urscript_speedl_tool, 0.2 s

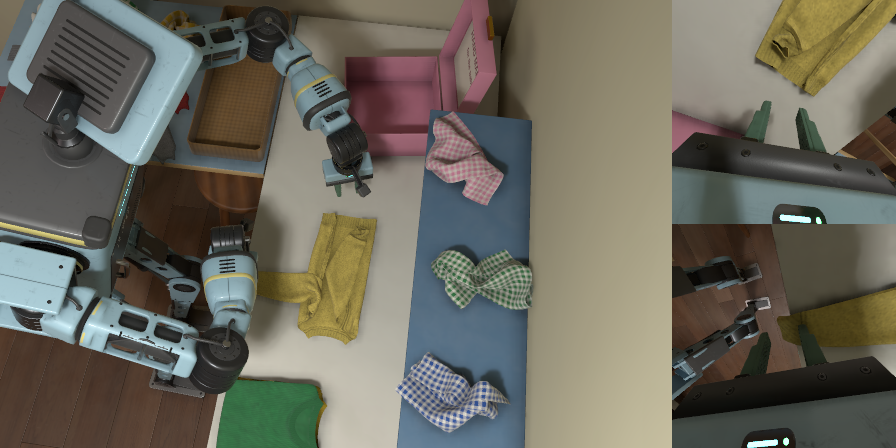R -256 1601 642, -5 100 1, 99 5 -14, 40. L 18 1511 833, 2 100 0, -98 2 -20, 36. Base. Camera 2399, -1 90 44, 100 1 0

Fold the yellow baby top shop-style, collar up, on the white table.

speedl(in_tool([-0.001, 0.005, 0.013, 0.04, 0.00, -0.01]), a=5) # right
rq_move(163) # right
speedl(in_tool([0.000, 0.000, 0.000, 0.00, 0.00, 0.00]), a=5) # left
rq_move(172) # left
set_base([0.000, 0.000, 0.00])
